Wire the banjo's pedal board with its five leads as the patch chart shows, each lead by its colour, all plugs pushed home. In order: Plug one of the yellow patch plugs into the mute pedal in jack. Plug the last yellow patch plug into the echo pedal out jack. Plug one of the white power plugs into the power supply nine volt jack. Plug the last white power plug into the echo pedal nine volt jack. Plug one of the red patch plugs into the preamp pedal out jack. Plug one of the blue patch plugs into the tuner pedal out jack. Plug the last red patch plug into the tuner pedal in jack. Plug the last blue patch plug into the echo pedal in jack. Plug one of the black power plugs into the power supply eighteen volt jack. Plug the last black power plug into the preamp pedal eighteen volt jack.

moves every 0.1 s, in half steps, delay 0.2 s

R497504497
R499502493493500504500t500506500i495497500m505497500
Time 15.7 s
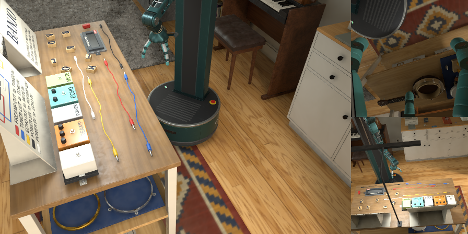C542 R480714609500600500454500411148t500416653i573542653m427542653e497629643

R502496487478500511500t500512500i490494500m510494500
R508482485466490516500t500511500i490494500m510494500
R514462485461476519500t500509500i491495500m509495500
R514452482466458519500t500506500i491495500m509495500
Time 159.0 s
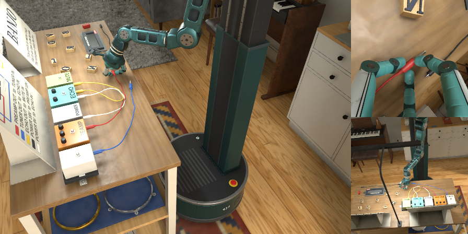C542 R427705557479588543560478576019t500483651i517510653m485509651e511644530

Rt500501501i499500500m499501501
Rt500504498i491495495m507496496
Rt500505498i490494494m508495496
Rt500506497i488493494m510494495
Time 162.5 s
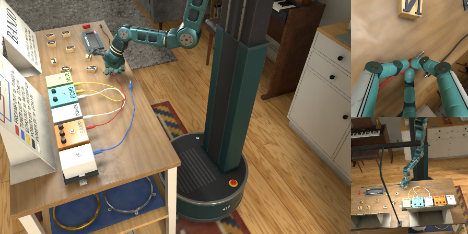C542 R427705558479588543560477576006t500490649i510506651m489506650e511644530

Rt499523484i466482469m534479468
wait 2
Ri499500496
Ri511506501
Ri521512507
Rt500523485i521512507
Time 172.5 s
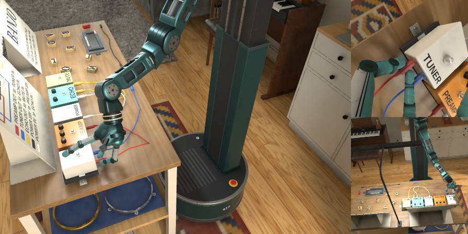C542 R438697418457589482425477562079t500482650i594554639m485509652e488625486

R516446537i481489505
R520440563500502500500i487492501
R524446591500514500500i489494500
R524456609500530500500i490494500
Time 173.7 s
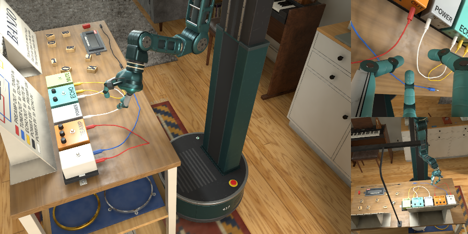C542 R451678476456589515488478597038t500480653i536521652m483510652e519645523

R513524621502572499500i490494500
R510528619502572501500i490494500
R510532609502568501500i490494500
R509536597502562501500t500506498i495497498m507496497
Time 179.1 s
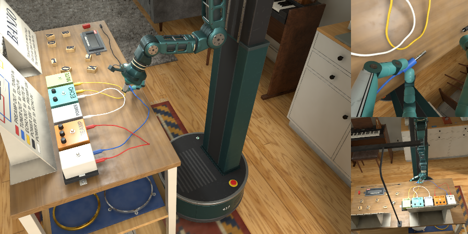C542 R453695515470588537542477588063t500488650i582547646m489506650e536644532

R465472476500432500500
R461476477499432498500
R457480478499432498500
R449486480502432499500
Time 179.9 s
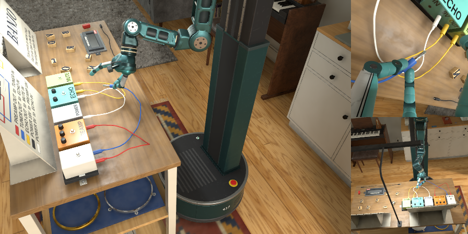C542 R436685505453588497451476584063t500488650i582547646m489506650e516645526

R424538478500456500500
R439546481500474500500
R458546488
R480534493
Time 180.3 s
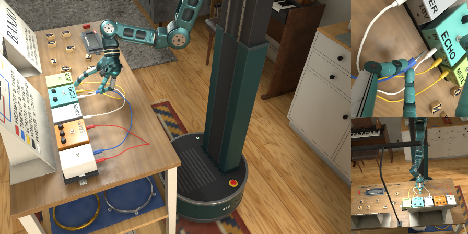C542 R422691500456588482427476564063t500488650i582547646m489506650e497641525

R491516496500500500500
R498506499
hold
hold
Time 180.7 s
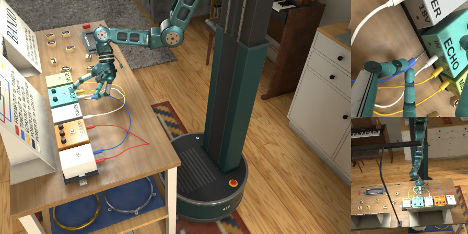C542 R419695499456588482426476563063t500488650i582547646m489506650e494640525

hold
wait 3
R488514495
R481520490
R477520490
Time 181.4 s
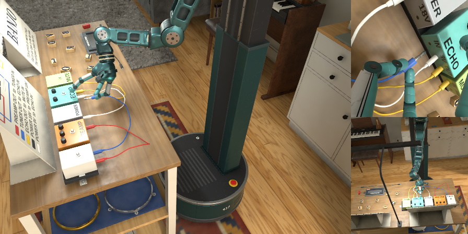C542 R419696499456588482426476563063t500488650i582547646m489506650e494640525

R475514490
R479510491
R482504492
R484504494
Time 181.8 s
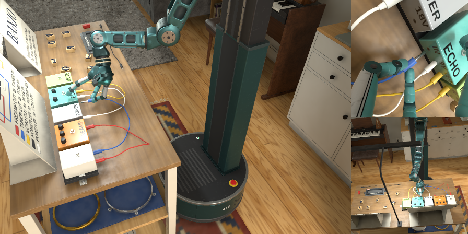C542 R415698497456588482426476563063t500488650i582547646m489506650e490638524

R484504494
hold
hold
R496506499
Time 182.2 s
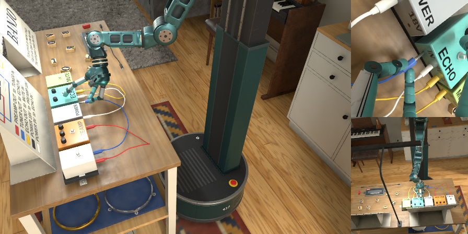C542 R413698496456588482426476563063t500488650i582547646m489506650e487637523

hold
hold
R489506497
R482506494
R478506493
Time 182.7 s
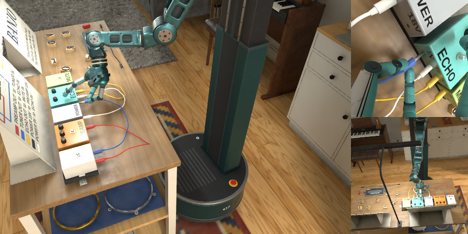C542 R412698496456588482426476563063t500488650i582547646m489506650e487636523

R475504492
R470504489
R470506489499500502500
R473506491
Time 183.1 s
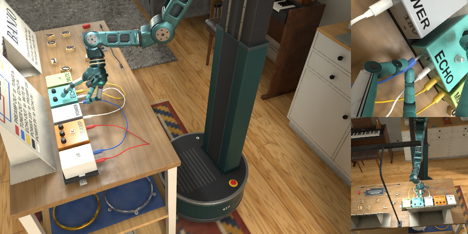C542 R410698495457588482426477563063t500488650i582547646m489506650e483635523

R471506491
hold
R473506491
hold
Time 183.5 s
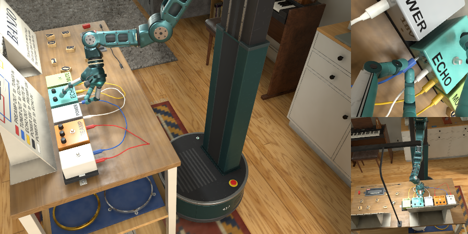C542 R410698495457589482426477563063t500488650i582547646m489506650e482634522

hold
R471506491
R468506490500500506500
R464506489
R462506487498500507500
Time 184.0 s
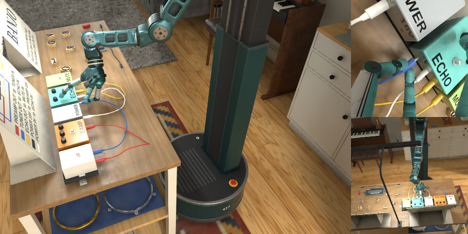C542 R409698495457589482426477563063t500488650i582547646m489506650e482634522

R464508487
R471506491
R471506491
R468508490
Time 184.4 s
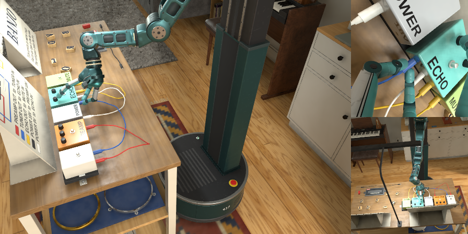C542 R407698494456588481426476563063t500488649i582547646m489506650e480633522

hold
hold
R475506492
R480506495501500502500
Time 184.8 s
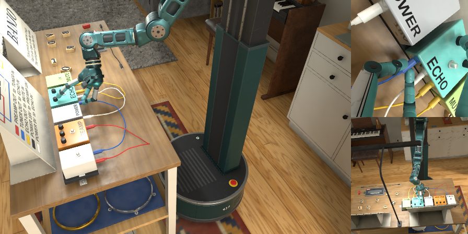C542 R407698494456588481426477563063t500488649i582547646m489506650e480632522

R484506496
R489506497500500500500
R491506498
hold
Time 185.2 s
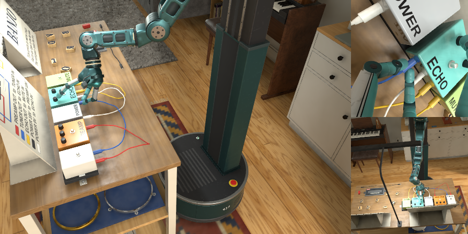C542 R407698494457588482426476563063t500488649i582547646m489506650e481633522

hold
Rt500510494i514508490m520488485
Rt500488500m491505499
Rt500486499
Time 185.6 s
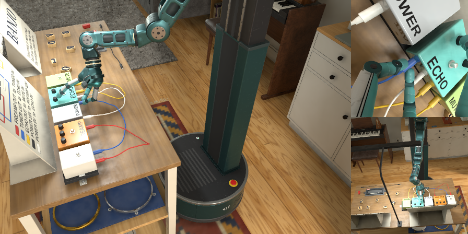C542 R407698494457588482426477563063t500488649i582547646m489506650e481633522

Rt500486498i505503496m491505498
Rt500495501m490506501
Rt500504502i502501499m489506503
Rt500508501m490506505
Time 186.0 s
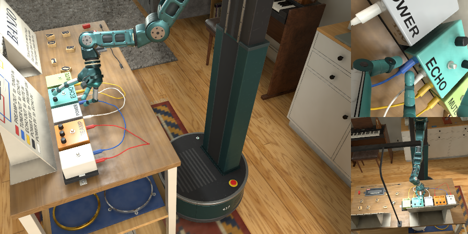C542 R406698494456588482426476563088t500474648i596555636m483510648e481633522

Rt500507500m497502504
Rt500504500m503498503
Rm507496502
Rm510494500
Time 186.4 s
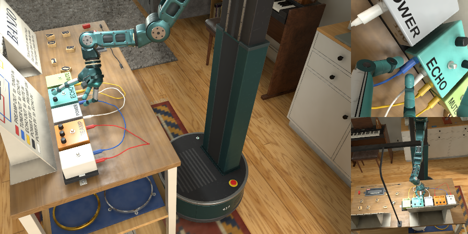C542 R407698494456588482426476563089t500481650i597556636m477513651e481633522

Rm510494498
Rt500499500i500500499m503499498
R498500499t500497503i476486516m498501501
R504474509t500499503i469482517m497502501
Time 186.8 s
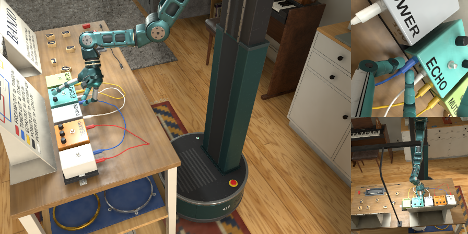C542 R407698494456588482426476563080t500482650i597556636m487508652e481633522

R514448523500502500500i469482514
R522434552501510502500i481489505
R530438577502522501500i487493501
R531454589507540496500i490494500
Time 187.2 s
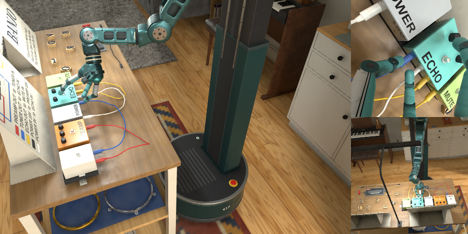C542 R409690497456588482427476564060t500480653i567538652m484509652e486636524

R526470584510558489500i490494500
R520482577511566485500i490494500
R517490574510568481500i490494500
R516494570509566477500i490494500
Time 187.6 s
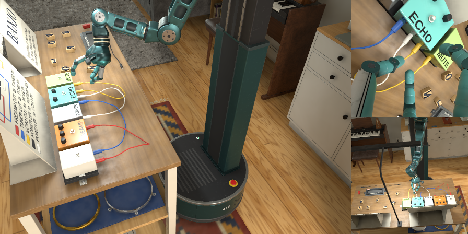C542 R415680515456590500449475582050t500481653i554531652m484509653e493639528

R514496569506568476500i490494500
R511498567504566476500i490494500
R513502567500566475500i490494500
R511502565498566476500i490494500
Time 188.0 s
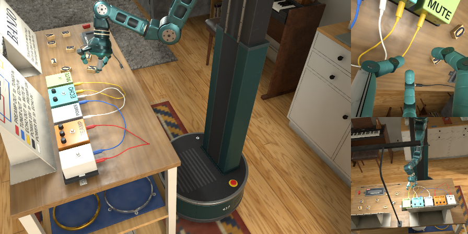C542 R420678531477595522489475596041t500481653i542524652m484509653e491638530

R510504563496566478500i490494500
R510506562495568481500i489494500
R512510563493568481500i489494500
R510510563491566482500i489494500
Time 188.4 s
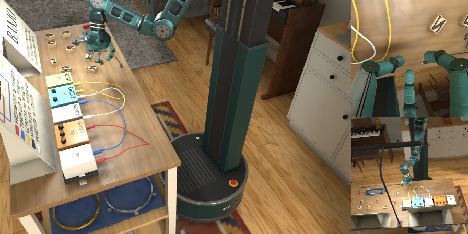C542 R423678544504597524530476592032t500481653i530517653m484509653e486636535

R510512562489566482500t500506497i494496497m507496496
R508512562486566485500t500517492i483490490m520489488
R508514562484566488500t500499500i497498500m499501500
R510516563485566489500m493504504
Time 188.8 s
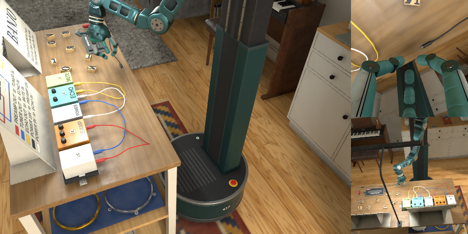C542 R427680557526596510567475570018t500484651i518511651m487507651e482633543

R512518561483566492500
R511520559482566494500
R511522559483566496500
R510524555483564498500
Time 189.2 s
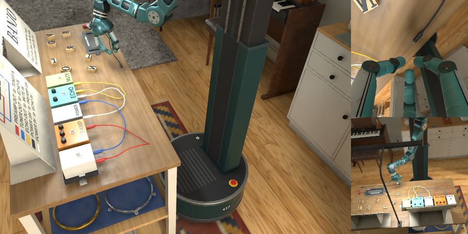C542 R430682569531594484590476535019t500481652i516509652m485509652e482630552

R511526549484558500500
R509530541488542501500
R506532531494526502500
R500522516499512502500
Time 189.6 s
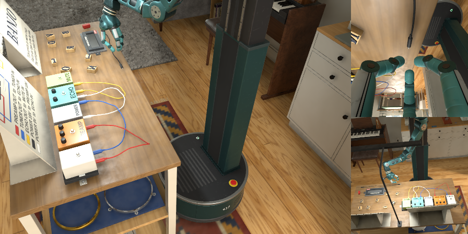C542 R432687579520589460597476496020t500481652i516509652m484509653e486629559

hold
hold
hold
hold
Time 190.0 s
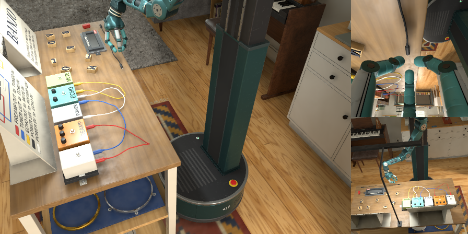C542 R432690582516589457597478489020t500481652i516509652m484509653e487629560

hold
R498502501
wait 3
R500518485
R505534470499498498500
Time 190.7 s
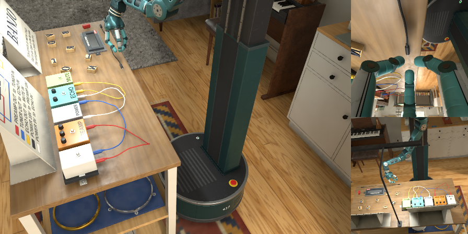C542 R433690582516589457597478489020t500481652i516509652m484509653e487629560

R506548461
R503552464500496500500
R503556472500496500500
R503556479
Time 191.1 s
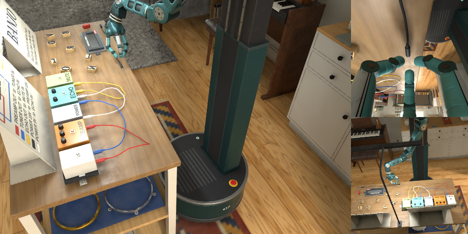C542 R434697576517589457597477491021t500481652i516509652m484509653e489632556

R499546488
R498536494
R499524498
R502520499
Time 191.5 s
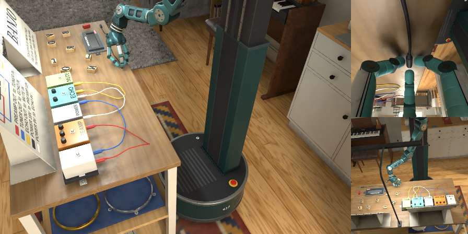C542 R434705573517589457597477492018t500484651i515509651m484509653e488632556

Rt500496503i502501502
Rt500495503i503502502
Rt500494503i503502503
R504520499t500493503i504502503
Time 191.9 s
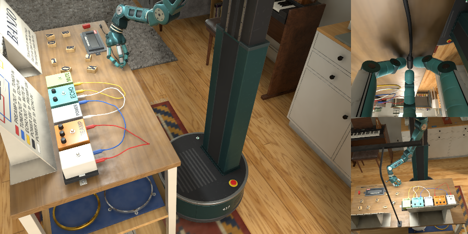C542 R434705573517589458597478492016t500485651i514508651m484509653e488632556

Rt500497503i501501502m503499500
Rt500501502i498499502m504497500
Rt500502502i498499501m505497500
Rt500500501i502501501m505497500
Rt500509495i487492492m516491490
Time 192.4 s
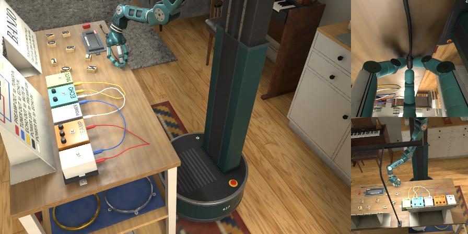C542 R434705573516589458597478492013t500486652i513507652m486508653e488632556

Rt500520487i473485480m529483477
Rt500526482i467481471m535480468
Rt500526482i467481470m535480468
Rt500525482i467481470m536479467
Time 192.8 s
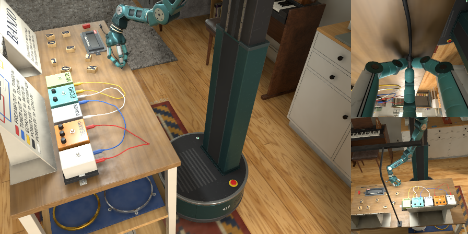C542 R434705573517589457597478492007t500489650i510506650m488507652e488632556

Ri467481469m536479466
Rt500524483
Rm521488484
Rm491505499
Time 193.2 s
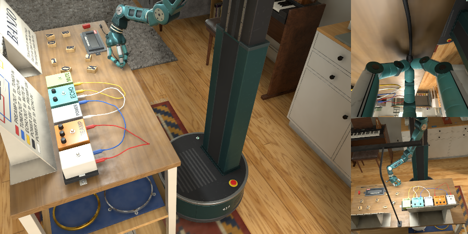C542 R434705573517589457597478492005t500492648i510506650m489506651e488632556

hold
Rm491505498
Rm490506500
Rm496502501
Rm499501502
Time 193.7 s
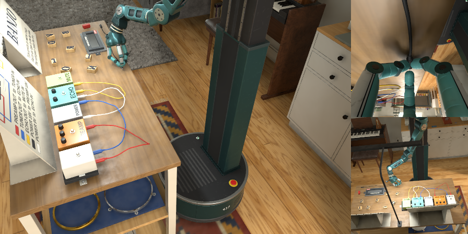C542 R434705573517589457597478492011t500492648i510506650m481511649e488632556

hold
hold
hold
R488500526506492500500
R477486547515482502500
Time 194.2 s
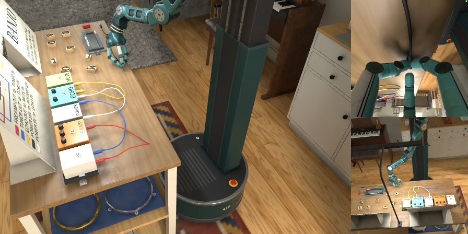C542 R434705573517589458597478492013t500492648i510506650m479512651e488632556

R468480552524466506500
R472488536533450506500
R474492521537440507500
R474494513536438505500
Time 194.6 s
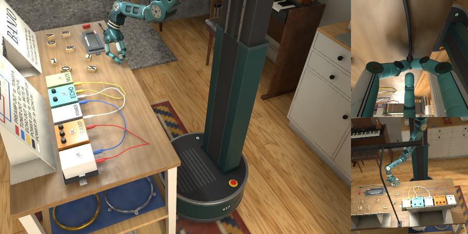C542 R430703581520594472598480506013t500492648i510506650m479512651e484629558

R471492508536438505500
R465490507536438505500
R464488503534438506500
R459484500534438506500
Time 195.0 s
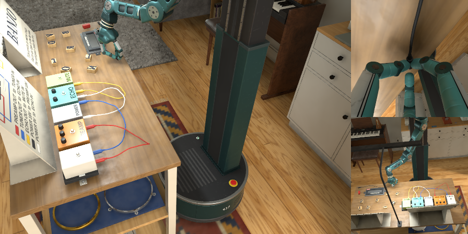C542 R425700585521598507588478543013t500492648i510506650m479512651e482629553

R457480493534438504500
R455476487534438504500
R452472481534436504500
R450472476534436504500
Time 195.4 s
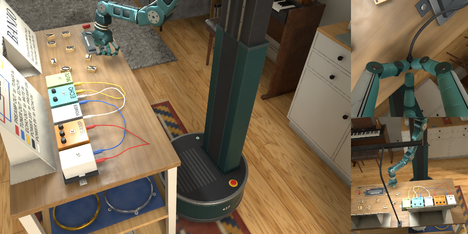C542 R417696585507592537563467570013t500492648i510506650m479512651e481631546

R451470469533436502500
R450468465533438502500
R452466457532438502500
R454464450533436500500
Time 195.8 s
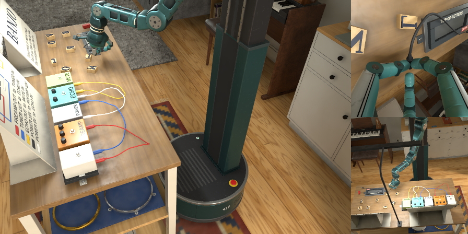C542 R407688581483581556528449581013t500492648i510506650m479512651e482633540

R456462443533436500500
R457464439533438500500
R462466431533436500500
R466464426535436499500
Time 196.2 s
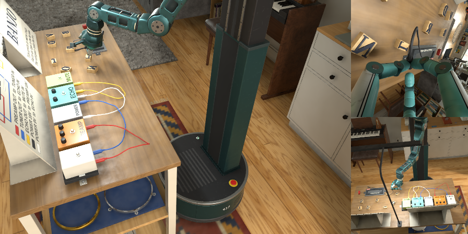C542 R398679570455567559493431572013t500492648i510506650m479512651e484635534

R473466420534436497500
R476466415534438497500
R483468411534438497500
R491472409534438495500
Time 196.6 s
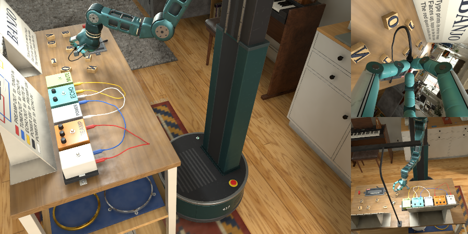C542 R391671555431554548465417543013t500492648i510506650m479512651e487637529

R499476407536438495500
R507478405536438495500
R515482405537438492500
R521484406537440492500
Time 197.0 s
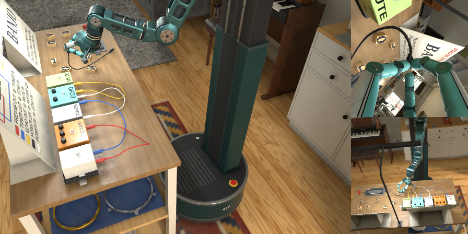C542 R390664535415547525452412503013t500492648i510506650m479512651e492639524

R528490408537440490500
R535494410539440490500
R544498414538440488500
R549504419538440488500
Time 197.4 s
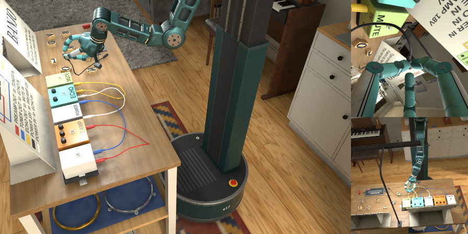C542 R395660516413549500455420460013t500492648i510506650m479512651e497640520

R555510426540442486500
R560518429541442483500
R564530436541444481500
R566546442540446477500
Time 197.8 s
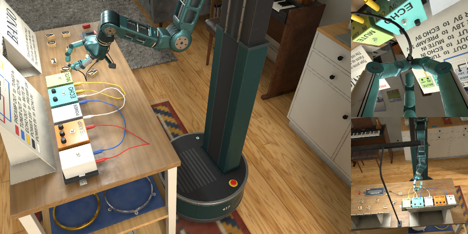C542 R407661499422560480474441424013t500492648i510506650m479512651e502642518

R560574451537456474500
R550600462532466471500
R535618476524482471500
R520618489514496474500
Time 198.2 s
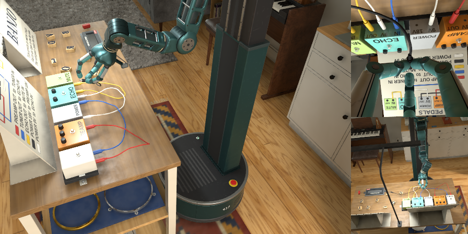C542 R421672488442577475496466406013t500492648i510506650m479512651e506642516

R514602498507506480500
R511578503504508484500
R505544503
R500518500
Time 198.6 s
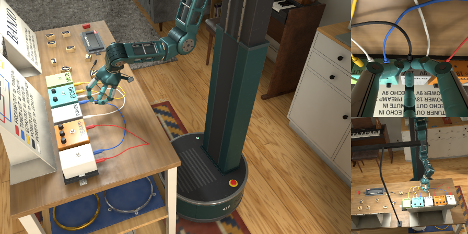C542 R427694486456588481494477403013t500492648i510506650m479512651e503642514

hold
hold
hold
hold
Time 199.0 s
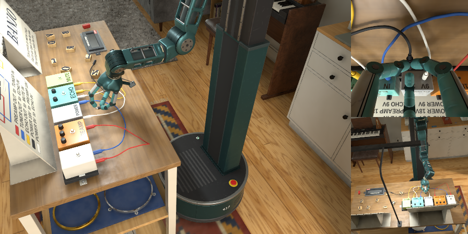C542 R427698487458589482492477403013t500492648i510506650m479512651e503641514

hold
R495506497
hold
hold
